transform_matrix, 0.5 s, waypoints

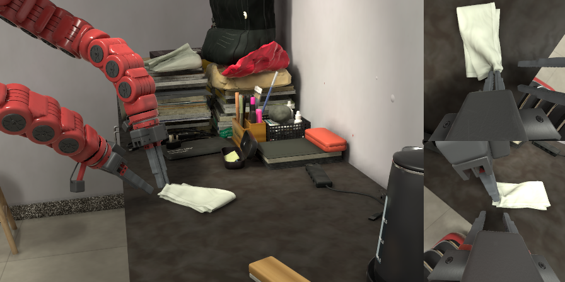R 442 -126 41, 59 39 -71, 55 -84 0, 40. L 496 -91 32, 18 -25 -95, -80 -60 1, 3. Camera 415 -1273 474, 16 95 -28, 98 -18 -5
right matrix: 0.596 0.547 0.588 0.442 0.388 -0.837 0.386 -0.126 0.703 -0.002 -0.711 0.041; gripper: 0.040
left matrix: 0.576 -0.798 0.177 0.496 -0.759 -0.602 -0.247 -0.091 0.304 0.008 -0.953 0.032; gripper: 0.003

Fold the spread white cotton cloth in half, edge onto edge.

left matrix: 0.560 -0.809 0.179 0.491 -0.768 -0.588 -0.253 -0.093 0.310 0.004 -0.951 0.022; gripper: 0.020
